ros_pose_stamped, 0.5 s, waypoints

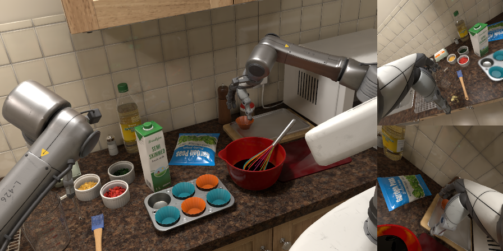R 749 -270 172, -1 0 -100, 99 -12 -1, 93, tips 10 -4 134, 26 106 135, 7 106 135, -11 43 71. L 544 341 311, 0 0 -100, -100 0 0, 104, tips 9 10 133, 25 -112 135, 7 -113 135, -11 -113 131. Base. Camera -110 371 735, 78 -39 -49, -50 -86 -10
right_pose: {position: {x: 0.7490, y: -0.2701, z: 0.1717}, orientation: {x: -0.749, y: -0.662, z: 0.005, w: 0.003}}
right_gripper: {position: 0.0930}
right_thumb: {thumb_x: 0.0098, thumb_y: -0.0035, thumb_z: 0.1336}
right_index: {index_x: 0.0259, index_y: 0.1058, index_z: 0.1352}
right_middle: {middle_x: 0.0068, middle_y: 0.1055, middle_z: 0.1354}
right_ring: {ring_x: -0.0109, ring_y: 0.0434, ring_z: 0.0711}
left_pose: {position: {x: 0.5437, y: 0.3406, z: 0.3110}, orientation: {x: 0.707, y: -0.707, z: 0.000, w: 0.001}}
left_gripper: {position: 0.1037}
left_thumb: {thumb_x: 0.0088, thumb_y: 0.0099, thumb_z: 0.1331}
left_index: {index_x: 0.0249, index_y: -0.1125, index_z: 0.1348}
left_middle: {middle_x: 0.0065, middle_y: -0.1126, middle_z: 0.1353}
left_ring: {ring_x: -0.0114, ring_y: -0.1132, ring_z: 0.1313}
base: {forward: 0.0000, left: 0.0000, turn_left: 0.000}

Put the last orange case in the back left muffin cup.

right_pose: {position: {x: 0.8459, y: -0.3617, z: 0.1114}, orientation: {x: -0.772, y: -0.635, z: 0.001, w: 0.000}}
right_gripper: {position: 0.0929}
right_thumb: {thumb_x: 0.0093, thumb_y: -0.0034, thumb_z: 0.1336}
right_index: {index_x: 0.0259, index_y: 0.1060, index_z: 0.1352}
right_middle: {middle_x: 0.0068, middle_y: 0.1062, middle_z: 0.1354}
right_ring: {ring_x: -0.0108, ring_y: 0.0435, ring_z: 0.0710}
left_pose: {position: {x: 0.5436, y: 0.3404, z: 0.3110}, orientation: {x: 0.707, y: -0.707, z: -0.001, w: 0.000}}
base: {forward: 0.0000, left: 0.0001, turn_left: 0.000}
